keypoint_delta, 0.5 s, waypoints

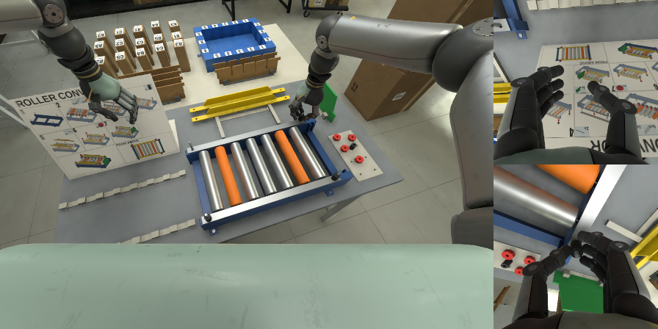R 216 561 542, -2 100 5, -74 -5 67, 15, tips 0 -16 144, 23 12 146, 0 17 147, -23 13 146. L -399 464 446, 0 100 0, -98 0 -18, 38, tips 0 29 145, 23 -27 147, 0 -27 147, -23 -27 146. Base. Head 0 60. Camera 678, 0 87 50, 100 0 0

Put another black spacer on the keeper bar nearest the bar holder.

R501513500489500509510501490t500503499i500501500m500492497r500500500 L500500500496500499505500501t500500500i500500500m500500500r500500500 B500500500
